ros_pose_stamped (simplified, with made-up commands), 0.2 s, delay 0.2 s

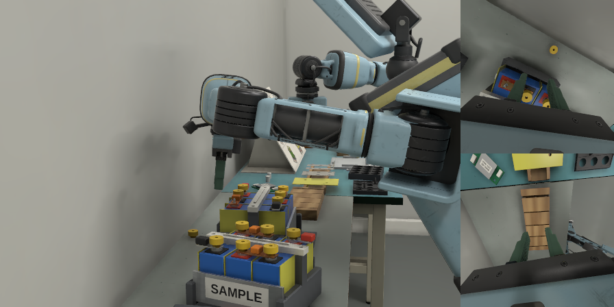R 455 -398 202, 0 1 -100, -95 -32 0, 32. L 564 25 153, 10 4 -99, 40 -92 0, 42. Base. Camera -34 1432 511, 37 -91 -18, -93 -37 -2
right_pose: {position: {x: 0.4551, y: -0.3980, z: 0.2016}, orientation: {x: -0.813, y: 0.582, z: 0.002, w: 0.002}}
right_gripper: {position: 0.0323}
left_pose: {position: {x: 0.5641, y: 0.0252, z: 0.1529}, orientation: {x: -0.978, y: -0.202, z: -0.055, w: 0.011}}
left_gripper: {position: 0.0415}
base: {forward: 0.0000, left: 0.0000, turn_left: 0.000}

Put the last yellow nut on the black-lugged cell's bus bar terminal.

right_pose: {position: {x: 0.4547, y: -0.3982, z: 0.2006}, orientation: {x: -0.813, y: 0.582, z: 0.004, w: 0.002}}
left_pose: {position: {x: 0.6233, y: 0.0146, z: 0.0778}, orientation: {x: -0.948, y: -0.309, z: -0.074, w: 0.022}}
base: {forward: -0.0001, left: 0.0000, turn_left: 0.000}
